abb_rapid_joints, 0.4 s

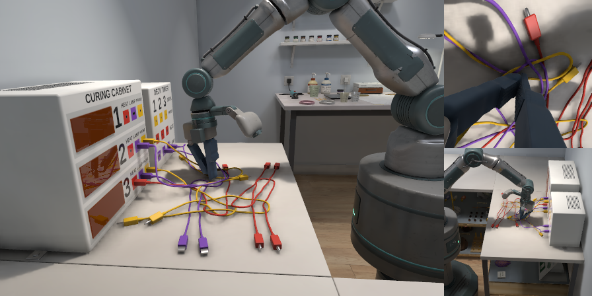R joints -27 39 91 5 56 -61, 534 281 15, -12 1 -99, -99 7 12, 0. Torso joints 38. Base. Camera 164 904 314, 45 -84 -30, -88 -47 -3
MoveAbsJ [-27.4,39.1,90.9,4.8,55.8,-61.4], vmax, fine, tool0;
g_MoveTo 0.0;
Set_torso [38.0];
Set_base [0.0,0.0,0.0];

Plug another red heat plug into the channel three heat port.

MoveAbsJ [-28.6,36.2,96.4,5.2,53.2,-60.6], vmax, fine, tool0;
